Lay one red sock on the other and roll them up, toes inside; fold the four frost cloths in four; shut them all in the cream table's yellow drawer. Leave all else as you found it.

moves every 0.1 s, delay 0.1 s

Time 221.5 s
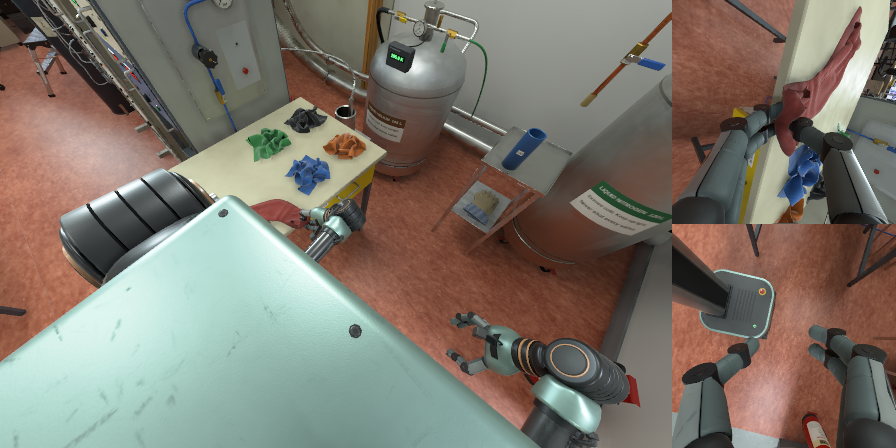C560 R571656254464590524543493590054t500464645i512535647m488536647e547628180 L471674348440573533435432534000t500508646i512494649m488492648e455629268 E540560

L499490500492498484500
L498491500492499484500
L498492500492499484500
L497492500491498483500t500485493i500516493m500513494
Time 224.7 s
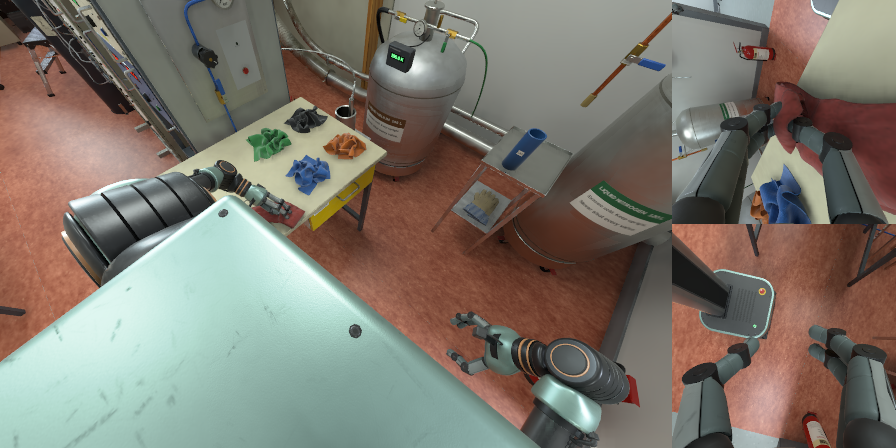C560 R572656254465590524543493590054t500464645i512535647m488536647e548628179 L453674356577559476444581517000t500507646i512494649m488492648e400594305 E540560

L499498500503502508500t500497497i500505496m500503497
L498497500505502515500t500514500i500487498m500487499
L499496500506503518500t500525500i500481498m500482499
L500497500507503518500t500526501i500474499m500478500
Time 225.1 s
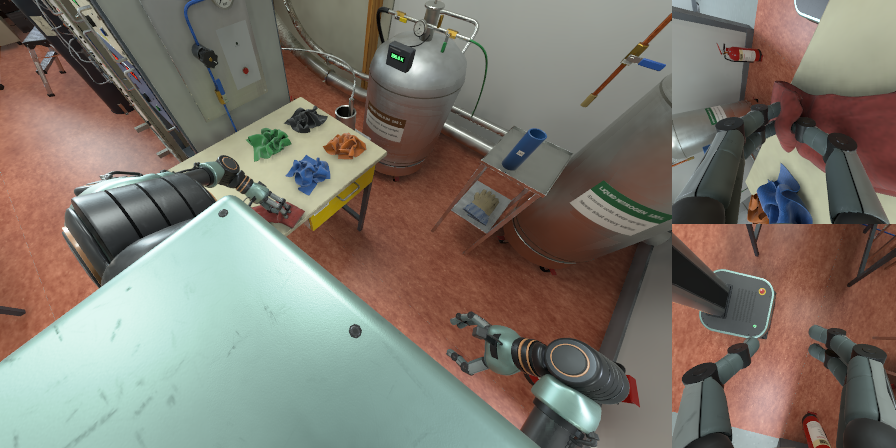C560 R572656254465590524543493590054t500464645i512535647m488536647e548628179 L452673356568570477434572522008t500513645i512489647m488487647e397589306 E540560

L500497501507503518500t500517500m500483500
L499497501507503518500t500507500m500490500
L499498500507503518500i500496500m500496500
L500499500507503518500
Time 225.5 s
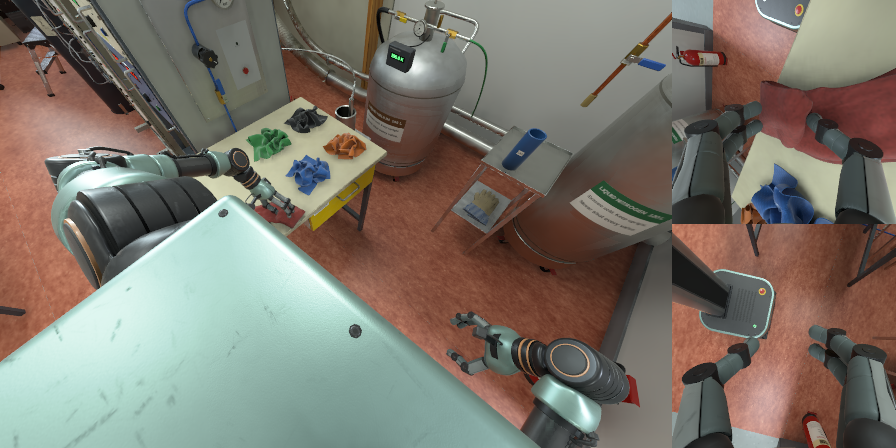C560 R572656254465590524543493590054t500464645i512535647m488536647e548628179 L451673357547587482419550531050t500534646i512467647m488467647e393578310 E540560

L500500500508503518500
L500500501508503518500
L500500501508503518500
L500501500508503518500
